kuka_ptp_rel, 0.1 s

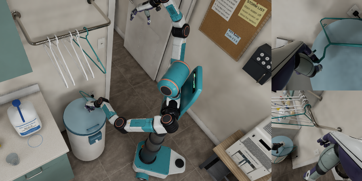R joints -6 147 57 60 124 -105 20, 362 -270 1659, 0 0 -100, 100 0 0, 93, tips 15 -10 122, 21 103 119, 4 105 123, -13 105 119, -28 101 98. L joints 58 4 -84 53 18 -50 33, 645 -26 825, 21 35 -91, -86 51 0, 0, tips 15 -38 122, 17 -57 121, 6 -37 87, -9 -31 78, -18 -32 70. Torso joints 504. Camera 265 890 2439, 1 -61 -79, -97 -20 14

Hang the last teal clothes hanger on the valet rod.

L: PTP_REL {A1 1.28, A2 0.89, A3 -1.35, A4 2.04, A5 2.67, A6 1.22, A7 -3.19}
L: GRIP(0.6)
